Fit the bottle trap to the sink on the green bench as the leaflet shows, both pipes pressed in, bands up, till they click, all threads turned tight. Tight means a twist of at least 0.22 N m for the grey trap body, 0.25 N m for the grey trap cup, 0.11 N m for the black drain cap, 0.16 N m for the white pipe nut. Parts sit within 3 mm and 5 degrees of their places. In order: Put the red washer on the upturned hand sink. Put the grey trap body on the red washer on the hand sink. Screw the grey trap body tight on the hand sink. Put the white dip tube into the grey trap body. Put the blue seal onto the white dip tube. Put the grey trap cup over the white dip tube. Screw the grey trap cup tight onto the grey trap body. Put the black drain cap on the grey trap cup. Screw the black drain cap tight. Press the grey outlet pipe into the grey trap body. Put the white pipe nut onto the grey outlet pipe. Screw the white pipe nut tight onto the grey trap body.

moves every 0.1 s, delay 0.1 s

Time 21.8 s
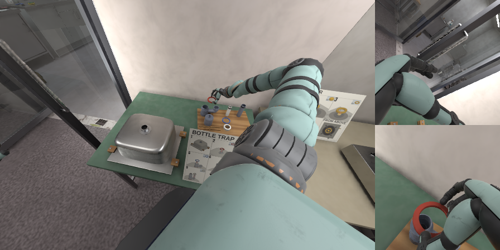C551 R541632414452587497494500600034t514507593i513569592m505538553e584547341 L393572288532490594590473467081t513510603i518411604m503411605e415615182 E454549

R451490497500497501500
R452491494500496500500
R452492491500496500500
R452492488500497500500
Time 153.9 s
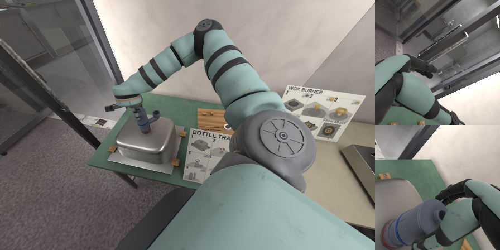C551 R448611359501600500479500598069t513498605i518580605m503580605e518532352 L393572287532490594590473467081t513510603i518411604m503411605e415615181 E454549

Rt500510500i500489500m500489500
Rt500511500i500489500m500488500
Rt499506500i500496500m500495500
Rt499500500m501500500
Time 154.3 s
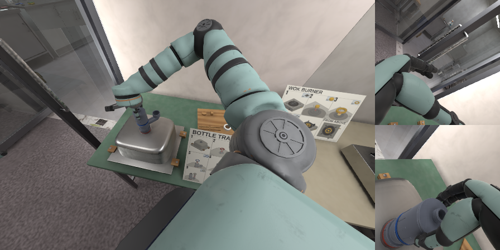C551 R448611359501600500480500598054t513504605i518571605m503571605e517532352 L393572288532490594590473467081t513510603i518411604m503411605e415615181 E454549

Rt500507500i500496500m500498500
Rt501514499i500491499m500496499
Rt501519499i500489499m500494499
R501498500500512500500
R501498500500533500500t501519498i499488499m500493499
R501499501500549500500
R501499500500555500500
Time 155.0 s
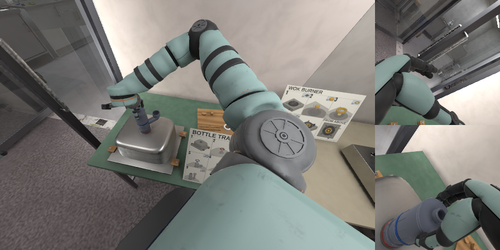C551 R448611359500600500513500599052t513505605i518570605m503570605e508533349 L393572288532490594590473467081t513510603i518411604m503411605e414615181 E454549

R502498500500557500500t502520498
R502498500500557500500
R502499500500557500500
R502499499500557500500e479522489
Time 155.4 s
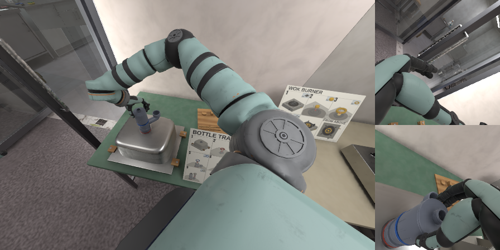C551 R449611360500600499583500555052t512505604i518570605m503570605e496539343 L393572288532490594590473467081t513510603i518411604m503411605e415615181 E454549

R502498499500557500500
R502499499500557500500
R502499499501557500500
R502498499501557500500
